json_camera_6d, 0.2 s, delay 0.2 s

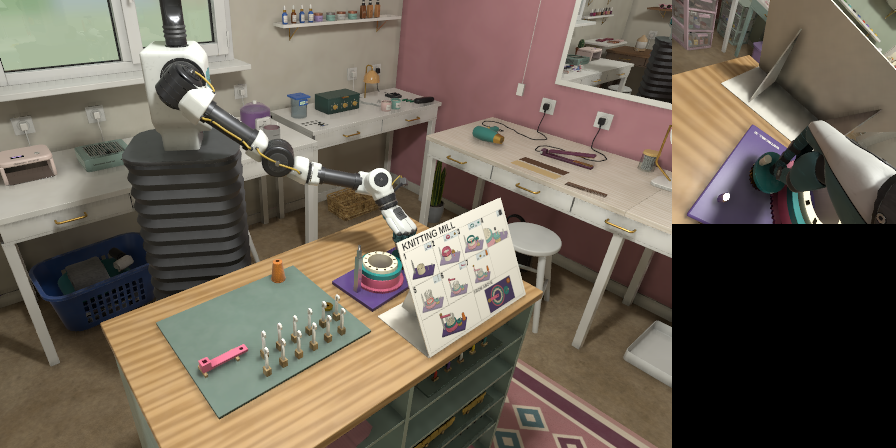R 207 74 1442, 0 87 50, 68 37 -64, 0, tips 14 39 125, 17 49 125, 6 44 68, -10 41 61, -21 40 55. Base. Camera 1672, 2 -86 -51
{"arm": {"position": [0.207, 0.074, 1.442], "rotation": [0.736, -0.336, 0.588, 0.677, 0.368, -0.637], "gripper": 0.000, "thumb": [0.014, 0.039, 0.125], "index": [0.017, 0.049, 0.125], "middle": [0.006, 0.044, 0.068], "ring": [-0.010, 0.041, 0.061], "little": [-0.021, 0.040, 0.055]}, "base": [0.000, 0.000, 0.000]}

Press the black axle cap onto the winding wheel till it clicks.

{"arm": {"position": [0.209, 0.076, 1.443], "rotation": [0.736, -0.336, 0.588, 0.677, 0.369, -0.637], "gripper": 0.000, "thumb": [0.016, 0.047, 0.122], "index": [0.019, 0.043, 0.122], "middle": [0.006, 0.044, 0.068], "ring": [-0.010, 0.041, 0.061], "little": [-0.021, 0.040, 0.055]}, "base": [0.000, 0.000, 0.000]}
